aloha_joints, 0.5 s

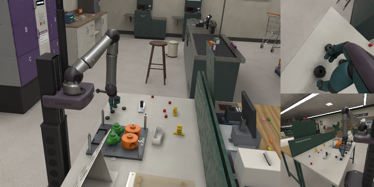R joints -43 52 -4 132 -49 -42 -1, 242 274 43, 0 0 -100, 0 100 0, 54, tips 15 12 124, 23 81 125, 6 81 125, -10 40 66, -21 40 59. Torso joints 828. Base. Camera 647 -1486 964, -10 91 -40, 99 13 4
[-0.757, 0.906, -0.075, 2.301, -0.854, -0.736, -0.014, 0.56, 0.015, 0.012, 0.124, 0.023, 0.081, 0.125, 0.006, 0.081, 0.125, -0.010, 0.040, 0.066, -0.021, 0.040, 0.059, 0.828, 0.000, 0.000, 0.000]

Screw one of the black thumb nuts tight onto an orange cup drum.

[-0.762, 1.002, -0.079, 2.262, -0.809, -0.780, -0.066, 0.38, 0.015, 0.021, 0.124, 0.023, 0.072, 0.125, 0.006, 0.071, 0.125, -0.010, 0.041, 0.065, -0.021, 0.040, 0.059, 0.828, 0.000, 0.000, 0.000]
